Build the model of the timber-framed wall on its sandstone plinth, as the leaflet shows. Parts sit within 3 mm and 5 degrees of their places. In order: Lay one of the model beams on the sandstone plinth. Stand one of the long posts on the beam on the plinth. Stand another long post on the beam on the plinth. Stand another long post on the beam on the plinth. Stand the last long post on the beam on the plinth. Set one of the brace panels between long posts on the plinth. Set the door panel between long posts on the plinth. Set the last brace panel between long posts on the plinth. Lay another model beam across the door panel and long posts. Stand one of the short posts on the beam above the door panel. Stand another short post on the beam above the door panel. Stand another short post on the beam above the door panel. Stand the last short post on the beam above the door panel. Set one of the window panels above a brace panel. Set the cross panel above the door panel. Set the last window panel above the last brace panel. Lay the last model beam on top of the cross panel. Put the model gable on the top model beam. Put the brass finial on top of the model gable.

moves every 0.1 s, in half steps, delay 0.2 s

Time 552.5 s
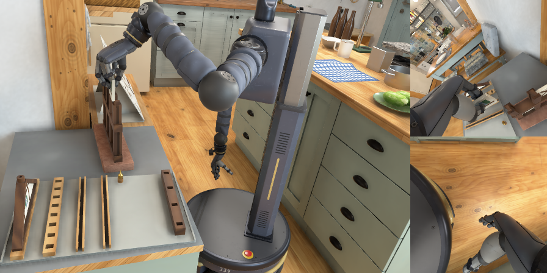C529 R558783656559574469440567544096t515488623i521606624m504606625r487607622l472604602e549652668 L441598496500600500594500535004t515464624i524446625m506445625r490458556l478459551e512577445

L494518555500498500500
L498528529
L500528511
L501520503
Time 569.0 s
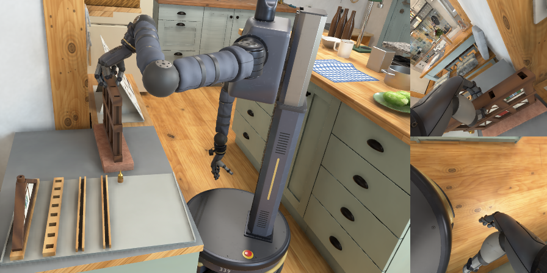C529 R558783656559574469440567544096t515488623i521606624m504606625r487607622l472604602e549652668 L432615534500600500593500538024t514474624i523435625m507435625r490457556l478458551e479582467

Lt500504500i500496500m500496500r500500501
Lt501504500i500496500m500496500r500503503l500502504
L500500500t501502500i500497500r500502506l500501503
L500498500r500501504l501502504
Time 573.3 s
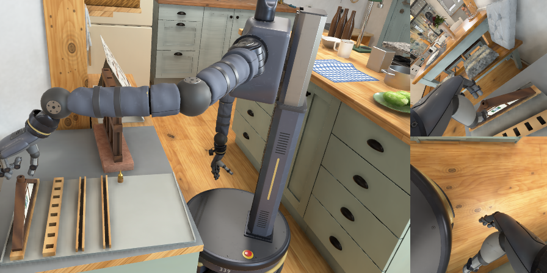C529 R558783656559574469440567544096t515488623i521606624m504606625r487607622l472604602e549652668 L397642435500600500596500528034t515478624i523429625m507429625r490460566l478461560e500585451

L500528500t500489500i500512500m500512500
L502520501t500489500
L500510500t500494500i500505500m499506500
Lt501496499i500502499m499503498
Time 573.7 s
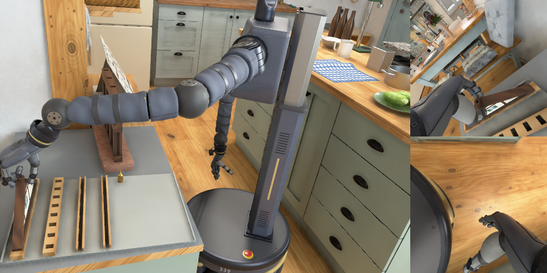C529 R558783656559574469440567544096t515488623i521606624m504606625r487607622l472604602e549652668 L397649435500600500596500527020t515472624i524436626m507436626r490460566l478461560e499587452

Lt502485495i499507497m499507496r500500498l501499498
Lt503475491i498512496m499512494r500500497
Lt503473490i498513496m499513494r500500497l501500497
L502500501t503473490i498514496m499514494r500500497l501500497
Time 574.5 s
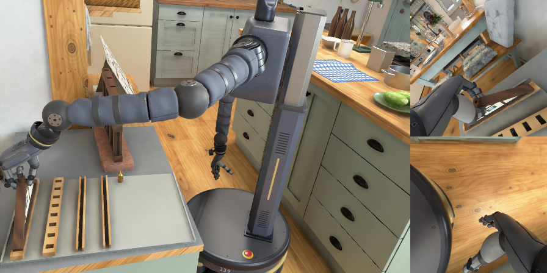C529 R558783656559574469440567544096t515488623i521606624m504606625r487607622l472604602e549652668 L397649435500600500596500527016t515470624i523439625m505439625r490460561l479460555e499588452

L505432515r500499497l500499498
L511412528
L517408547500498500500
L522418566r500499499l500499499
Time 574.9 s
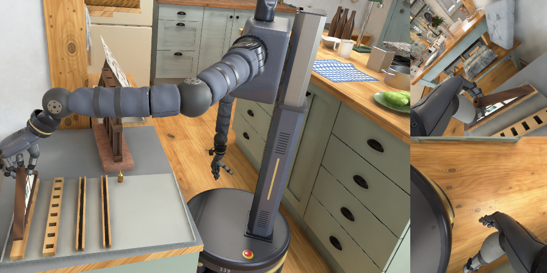C529 R558783656559574469440567544096t515488623i521606624m504606625r487607622l472604602e549652668 L398639437500600500596500527016t515470624i524439625m506439625r490459558l479460553e501586451

L528428581500498500500
L530434586
L531434588501498498500r499499499l500499499
L531436588501496498500
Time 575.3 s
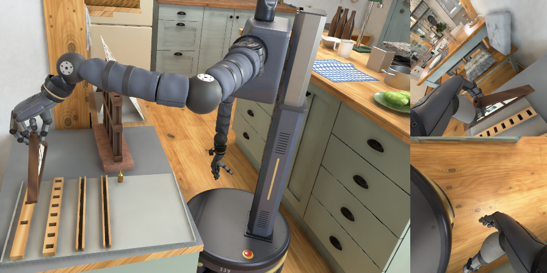C529 R558783656559574469440567544096t515488623i521606624m504606625r487607622l472604602e549652669 L403623451499600500596501528016t515470624i524439625m506439625r490458557l478459551e506582448

L529436588
L529438590501498498500
L531438588501498498500e476488512
L531436588e472484517
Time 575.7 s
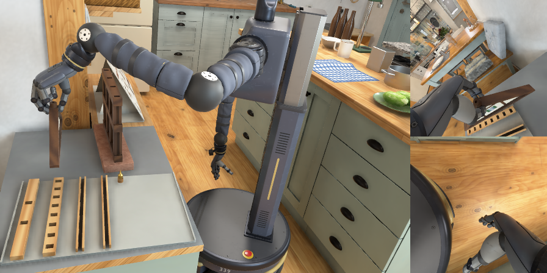C529 R558783656559574469440567544096t515488623i521606624m504606625r487607622l472604602e549652668 L410609470499600500595501530016t515470624i524439625m506439625r490458556l478458551e507580447

L531436588500498500500e465484519
L529438588
L529438588501498498500
L529438590501496498500
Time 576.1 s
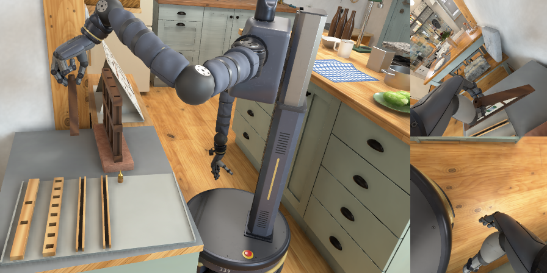C529 R558783656559574469440567544096t515488623i521606624m504606625r487607622l472604602e549652668 L416596489499600499595501532016t515470624i524439625m506439625r490458556l478458551e501577450

L530438590
L532444591501498498500
L535458596501498498500e450462548
L535472601500498500500e462446545
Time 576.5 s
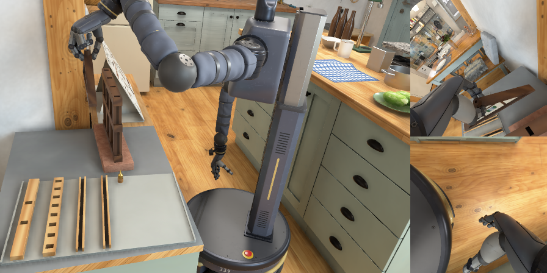C529 R558783656559574469440567544096t515488623i521606624m504606625r487607622l472604602e549652668 L423583508500600500594501534016t515470624i524439625m506439625r490458556l478458551e490573458

L533488595500498500500e471442543
L529502583e480448537
L520518556501498498500e492460522
L511528528e502478507
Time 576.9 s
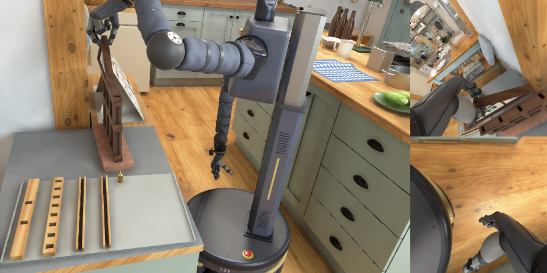C529 R558783656559574469440567544096t515488623i521606624m504606625r487607622l472604602e549652668 L430578528500600499593500536016t515470624i524439625m506439625r490458556l478458551e481564467

L505528508e505492498
L502520501e506496496
Le503498497
L500502500
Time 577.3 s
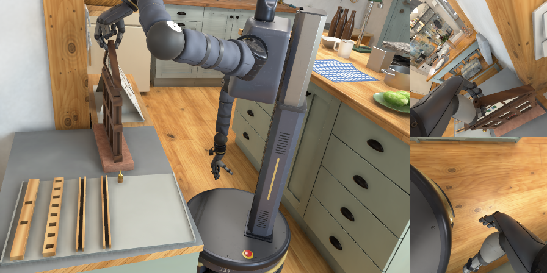C529 R558783656559574469440567544096t515488623i521606624m504606625r487607622l472604602e549652668 L432583534500600500593500537016t515470624i524439625m506439625r490458556l478458551e481558470

hold
hold
hold
L501500503499500502500
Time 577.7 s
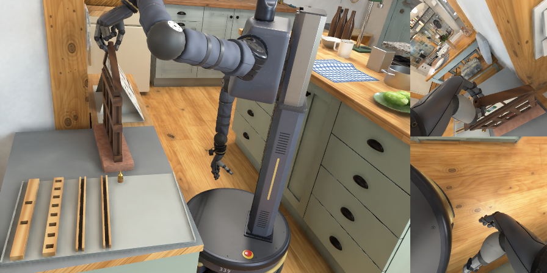C529 R558783656559574469440567544096t515488623i521606624m504606625r487607622l472604602e549652668 L432584534500600500593500537016t515470624i524439625m506439625r490458556l478458551e481558470

L501502503
L499504502501500503500
L500508500501500503500
L501510498
L503510499
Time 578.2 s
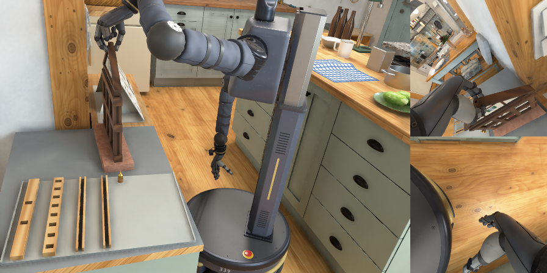C529 R558783656559574469440567544096t515488623i521606624m504606625r487607622l472604602e549652668 L432585534499600500593501537016t515470624i524439625m506439625r490458556l478458551e481558469

L502510501
L502510501
L501510498
L501510498
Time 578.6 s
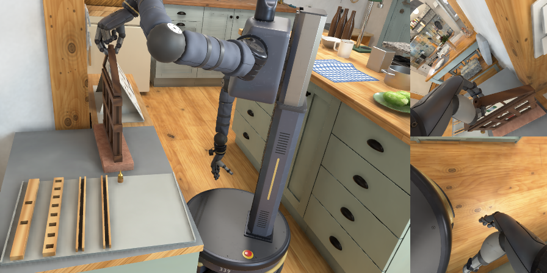C529 R558783656559574469440567544096t515488623i521606624m504606625r487607622l472604602e549652668 L432587534498600500593501537016t515470624i524439625m506439625r490458556l478458551e481559469

L500508500
hold
hold
L500502500t501486496i499507498m500507498
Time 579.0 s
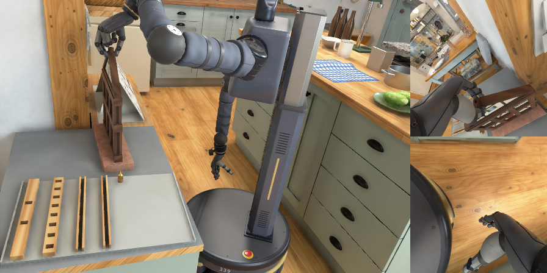C529 R558783656559574469440567544096t515488623i521606624m504606625r487607622l472604602e549652668 L432589534498600500593502537016t515470624i524439625m506439625r490458556l478458551e481560468

Lt501500500i500501500m500501500
Lt500501500i500499500m500499500
Lt500502500i500497500m500497500
Lt500503500i500496500m500496500
Lt500507500i500492500m500491500r500501502l500501501
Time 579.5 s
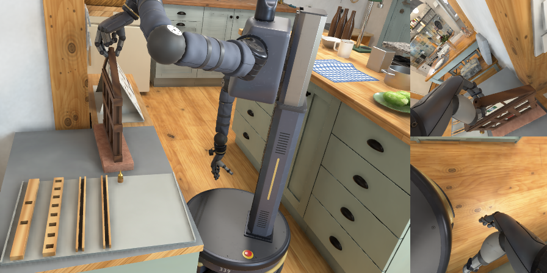C529 R558783656559574469440567544096t515488623i521606624m504606625r487607622l472604602e549652668 L432589534498600500593502537019t515472624i524438626m506438626r490458556l478458551e481560468

Lt500505500m500493500r500502506l501503503
Lr500501505l501502506
L500498500l501501503
L500486500r500500502l500500502
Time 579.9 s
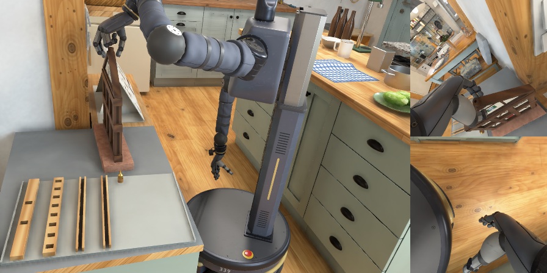C529 R558783656559574469440567544096t515488623i521606624m504606625r487607622l472604602e549652668 L432589534499600500593501537033t515477624i524430626m506429626r490459558l478459552e481560468

L500468500r500500502l500500502
L502452494
L505444487r500500502e514470497
L511462470500502500500r500500502l500500502e531474480
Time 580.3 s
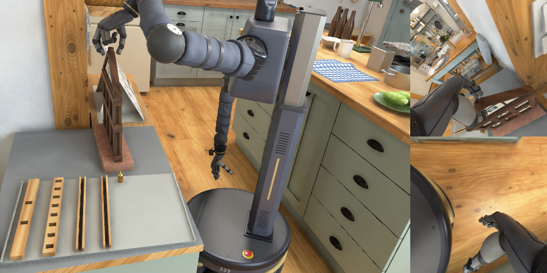C529 R558783656559574469440567544096t515488623i521606624m504606625r487607622l472604602e549652668 L432586534499600500593501537034t515478624i524429626m506428626r490459562l478460556e481559469

L518490451500504500500t500499501i500502500m500503500r500500503l501501502e541500460
L523522434500504500500t501495499i500503499m500504498r500500502e549530443
L523544421501504498500t500499500i500502500m500502500e560544437
L525558415499504497500t501492498i500504499m500504499
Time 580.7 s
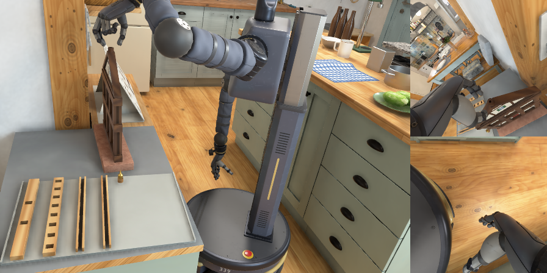C529 R558783656559574469440567544096t515488623i521606624m504606625r487607622l472604602e549652669 L434579528498600500594502535034t515478624i524429626m506429626r490459565l478461559e487556465

L529558417498506499500t500501500i500500501m500500501
L529556417500506500500t500495499i500503499m500503499
L529556417500504500500t500502501i500499500m500499500
L527558416501504498500
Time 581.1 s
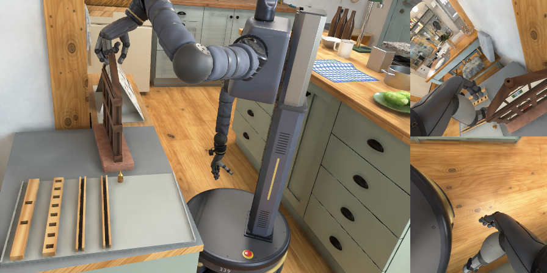C529 R558783656559574469440567544096t515488623i521606624m504606625r487607622l472604602e549652668 L440589511499600500595501532024t515472623i524433625m506433625r490459566l479461559e501567451

L527560416501504498500
L525566426500504500500
L520578439500504500500
L513590458e569530494
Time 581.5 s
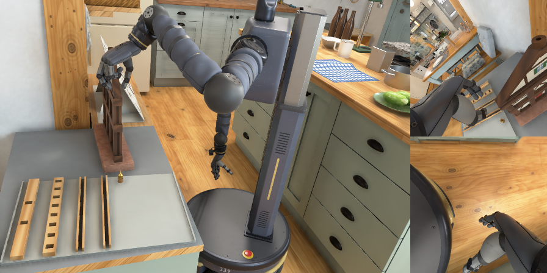C529 R558783656559574469440567544096t515488623i521606624m504606625r487607622l472604602e549652668 L446602493500600500596500529027t515474624i524432625m506432625r490459566l479461559e521579442

L508600479e548520497
L502604494e525510501
L501604498
L500604500
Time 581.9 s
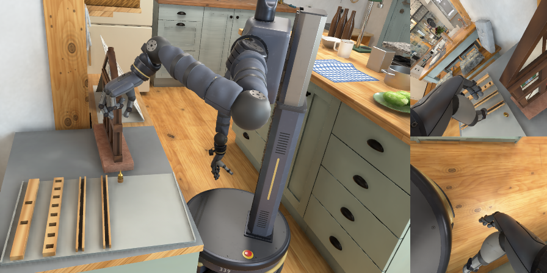C529 R558783656559574469440566544096t515488623i521606624m504606625r487607622l472604602e549652669 L449621483500600500596500527027t515474624i524432625m506432625r490459566l479461559e536586441

L500604500
L500598500
L500588500
L500570500
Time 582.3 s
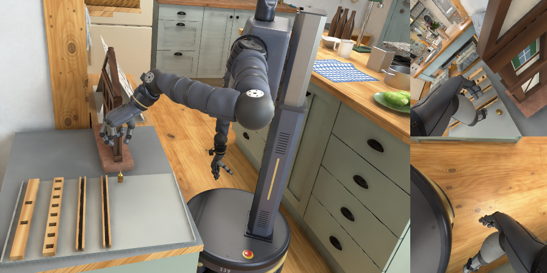C529 R558783656559574469440567544096t515488623i521606624m504606625r487607622l472604602e549652668 L449643483500600500596500527027t515474624i524432625m506432625r490459566l479461559e537585440

L500550500
L500532500
L500520500
L500510500
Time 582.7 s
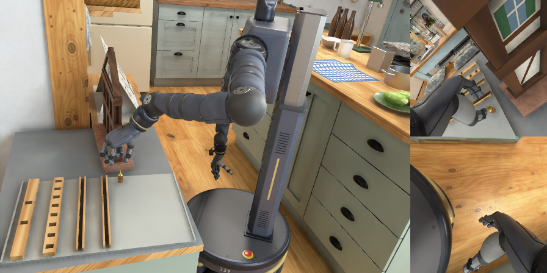C529 R558783656559574469440567544096t515488623i521606624m504606625r487607622l472604602e549652668 L449659483500600500596500527027t515474624i524432625m506432625r490459566l479461559e532583441

hold
hold
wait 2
L506512500
L511524500
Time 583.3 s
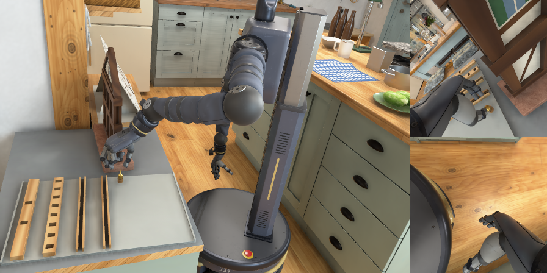C529 R558783656559574469440567544096t515488623i521606624m504606625r487607622l472604602e549652668 L449662483500600500596500527027t515474624i524432625m506432625r490459566l479461559e531583441

L509534499
L504538500t500496500i500503500m500504500
L503534499t500495500i500504500
L500524500t500495500i500504500m500504500
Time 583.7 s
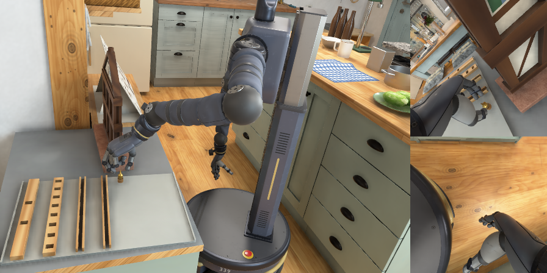C529 R558783656559574469440567544096t515488623i521606624m504606625r487607622l472604602e549652668 L450666483500600500596500527027t515474624i524432625m506432625r490459566l479461559e529583441

L500512500t500496500i500504500m500504500
Lt500496500i500504500m500504500
Lt500496500i500504500m500504500
Lt499496500i500504500m500504500
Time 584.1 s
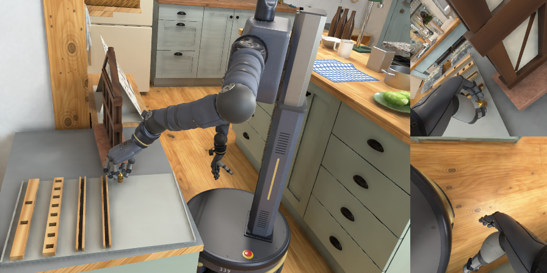C529 R558783656559574469440567544096t515488623i521606624m504606625r487607622l472604602e549652668 L451671483500600500596500527017t515469624i524437625m506437625r490459566l479461559e526583441

Lt499500500i500504500m500500501
Li500504500m500499500
Li500505500
Lt500496499i499500500m500503499
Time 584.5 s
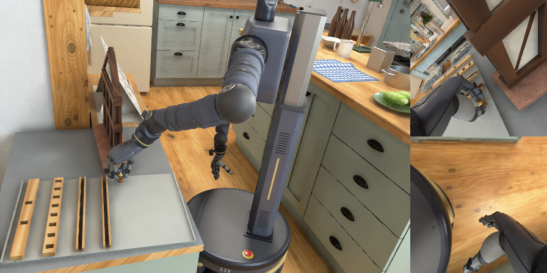C529 R558783656559574469440567544096t515488623i521606624m504606625r487607622l472604602e549652668 L451671483500600500596500527011t515467625i524441625m506440626r490459566l479461559e526583441

L500496500t501491498i499501499m500505499r500500498l500499499e498496499
L500480500t501493498m500504499r500500497l500500498e508494496
L500460500t501493498i500502499r500500497l501500497
L500432500t501493498i500503499m499505498r500500497l501500497
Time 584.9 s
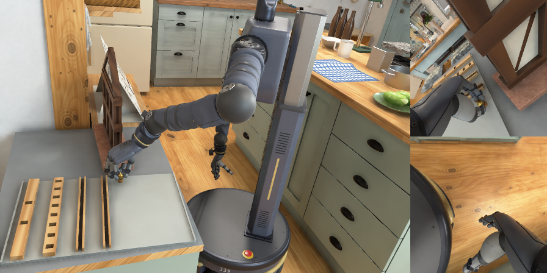C529 R558783656559574469440567544096t515488623i521606624m504606625r487607622l472604602e549652668 L451671483500600500596500527009t515466624i523443625m507440626r490459565l479461559e526582441

L501410503t500492498i499504499r500500497
L501396503r500500497l500500498
L500390500r500500497l500499498
L500390500t501491497m500506497l500499498
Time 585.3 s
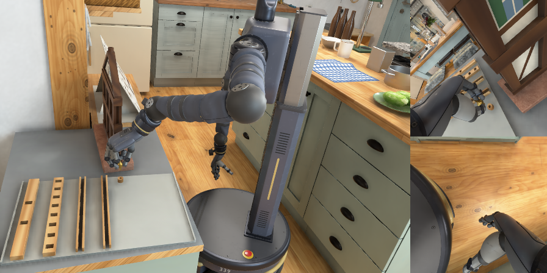C529 R558783656559574469440567544096t515488623i521606624m504606625r487607622l472604602e549652668 L451658483500600500596500527008t515465624i524443625m506440626r490460561l479461556e533582441

L500390500t501490497i499504498r500499497l500499498
L499390502t501489497l500499498e502510501
L500388500m500506497e491510501
L497388501t500490497r500499499l500499499e478504501
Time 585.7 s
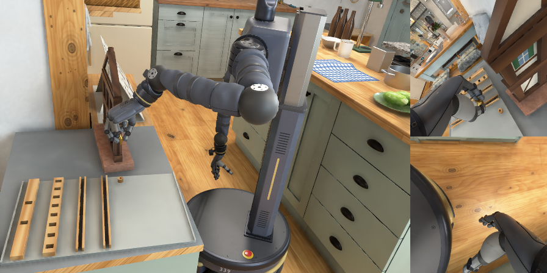C529 R558783656559574469440567544096t515488623i521606624m504606625r487607622l472604602e549652668 L451634483500600500596500527007t515465624i523444625m506441625r490459558l479460553e539581440

L497390503e465496502
L494392515e447490504
L490396528r500499499
L483406547498498499500
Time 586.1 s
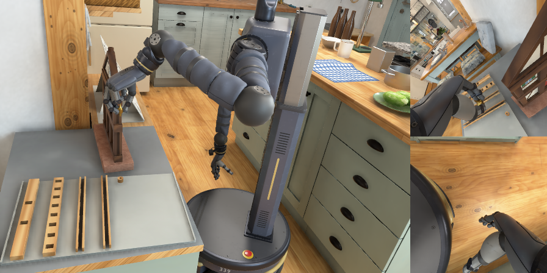C529 R558783656559574469440567544096t515488623i521606624m504606625r487607622l472604602e549652668 L451610483500600500596500527007t515464624i523443625m506441625r490458557l478459551e536583440

L476418566498496499500
L471434583500496500500
L468446593500494500500
L466454596500494500500
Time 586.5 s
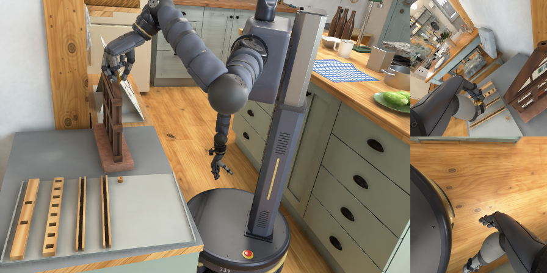C529 R558783656559574469440567544096t515488623i521606624m504606625r487607622l472604602e549652668 L447590493500600500596500528007t515464624i523443625m506441625r490457556l478458551e518577443

L466458598500494500500
L466460598500494500500e414444570
L466462596500496500500e433434571
L472466586500496500500t499490497e452432565
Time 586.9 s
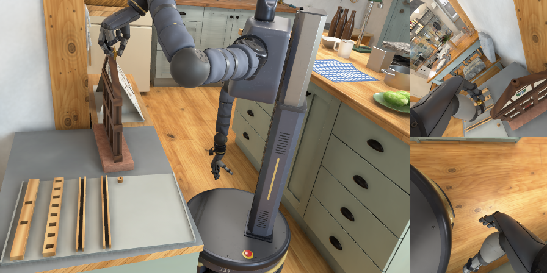C529 R558783656559574469440567544096t515488623i521606624m504606625r487607622l472604602e549652668 L440580513500600500595500532007t515464624i523443625m506441625r490457556l478458551e495567455

L477476573500496500500e469440555
L483500547e486460533
L488520526502498501500e495486513
L497524509
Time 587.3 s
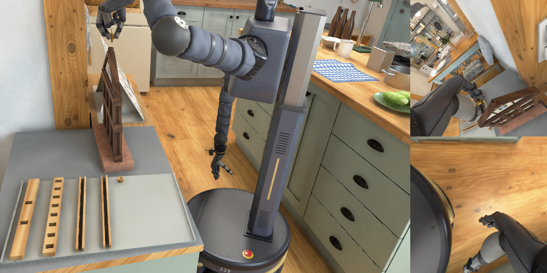C529 R558783656559574469440567544096t515488623i521606624m504606625r487607622l472604602e549652668 L434573531501600499594500535007t515464624i523443625m506440625r490457556l478458551e483553469

L499518502
hold
L500502500
hold
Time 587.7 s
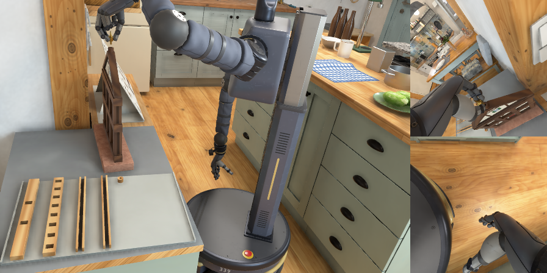C529 R558783656559574469440567544096t515488623i521606624m504606625r487607622l472604602e549652669 L432577535500600500593500536007t515464624i523444625m506440625r490457556l478458551e482552471

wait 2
L501504498501500498500
L500508496
L500506496501500498500
hold
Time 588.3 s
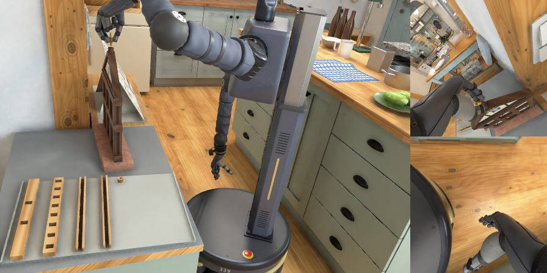C529 R558783656559574469440567544096t515488623i521606624m504606625r487607622l472604602e549652669 L433578535501600500593499536007t515464624i523444625m506440625r490457556l478458551e482552471

hold
hold
L501500503496498500500
L503502503490498503500e498482510
L502504505
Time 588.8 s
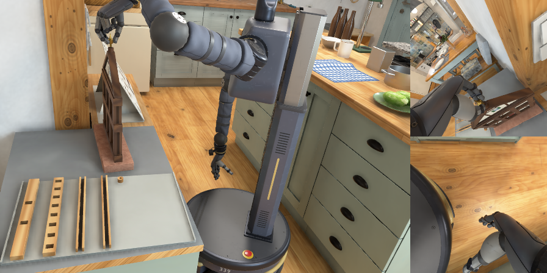C529 R558783656559574469440567544096t515488623i521606624m504606625r487607622l472604602e549652669 L432578534502600501593498536007t515464624i523444625m506440625r490457556l478458551e483553470

L501506503e506488502
hold
L501504498
Lt498490497i500503499m500507497
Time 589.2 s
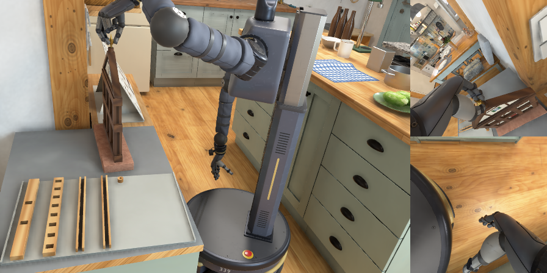C529 R559783656559574469440567544096t515488623i521606624m504606625r487607622l472604602e549652669 L433579535500600496593501537007t515464624i523444625m506440625r490457556l478458551e483550472

hold
L501504498498500499500
hold
L500502500
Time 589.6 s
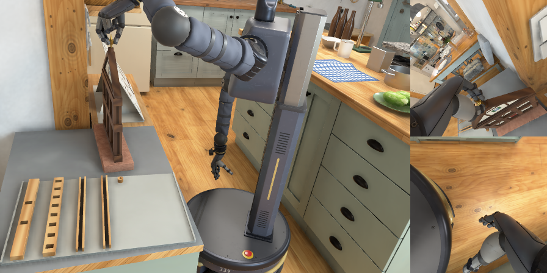C529 R558783656559574469440567544096t515488623i521606624m504606625r487607622l472604602e549652669 L433579535500600496593501537007t514464624i524444625m506440625r490457556l478458551e483550472

L500498500
L500496500
L500496500498500499500t499492497i499501500
L499498502496500500500t500493498m500506498
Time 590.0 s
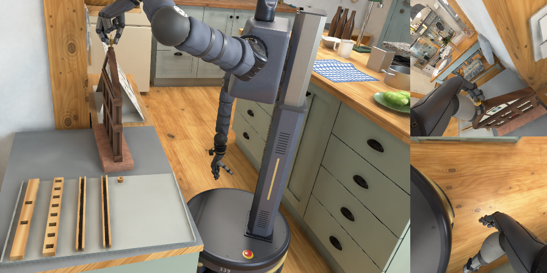C529 R558783656559574469440567544096t515488623i521606624m504606625r487607622l472604602e549652669 L433579535500600496593501537007t514465624i524444625m506440625r490457556l478458551e483549472

L499504502i500501500
L500508500t500493498
hold
hold
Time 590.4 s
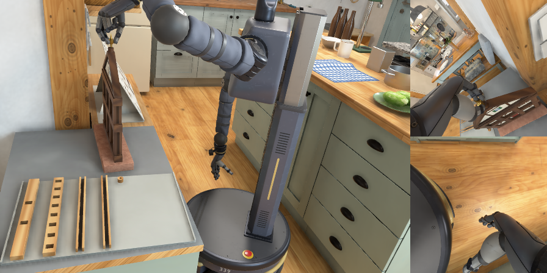C529 R558783656559574469440567544096t515488623i521606624m504606625r487607622l472604602e549652669 L433579535500600494593502537008t514465624i523444625m506440626r490457556l478458551e482549473

Lt500492497m500507496
Lt500490497i499502499m500508496
hold
L500504500t501490497
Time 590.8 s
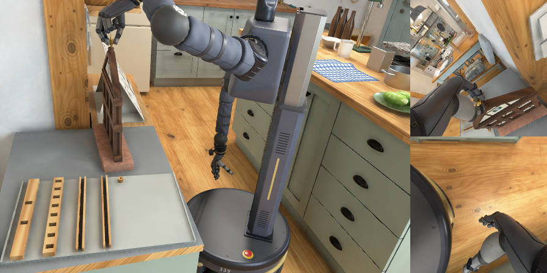C529 R558783656559574469440567544096t515488623i521606624m504606625r487607622l472604602e549652669 L433579535500600494593502537008t514465624i524444625m506440625r490457556l478458551e482549472

hold
L500498500
L499494502
L499496502497500501500t500492498m499507498e501490503
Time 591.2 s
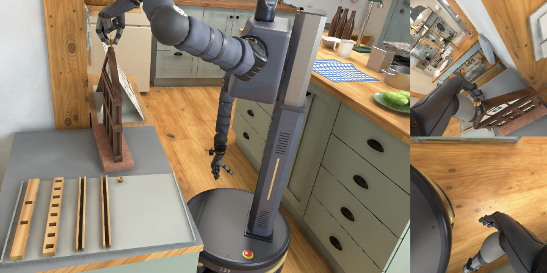C529 R558783656559574469440567544096t515488623i521606624m504606625r487607622l472604602e549652669 L433579535500600494593502537007t514465624i523444625m507440625r490457556l478458551e482549473

L499500502497500503500t500493498i500501500m499506498e506484502
L500504500497500503500e506488500
L501506498e505494498
L500506500e503496499
